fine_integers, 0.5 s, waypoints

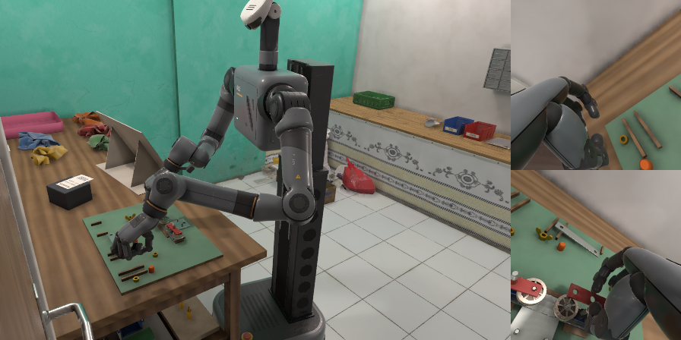R 443 -6 861, 0 2 -100, 100 8 0, 5, tips 17 29 108, 25 57 109, 6 45 63, -13 42 57. L 550 289 878, 0 0 -100, -97 -24 0, 11, tips 17 -27 108, 26 -66 109, 6 -44 75, -13 -40 67. Base. Camera 569 1180 1511, -35 -85 -40, -93 37 3
44350,-589,86141,-21283,-22964,-220,538,1683,2939,10817,2489,5740,10886,560,4515,6300,-1349,4211,5669,54992,28906,87830,-24716,19371,-81,1136,1710,-2700,10778,2564,-6552,10931,560,-4419,7516,-1311,-4037,6677,0,0,0

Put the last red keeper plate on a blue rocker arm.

44020,-1669,85500,-21904,-22354,-193,0,1748,3561,10583,2393,5188,10595,560,4517,6291,-1338,4215,5661,54991,28877,87853,-24716,19370,-80,1145,1701,-2692,10777,2598,-6555,10928,560,-4428,7517,-1313,-4037,6688,0,0,0
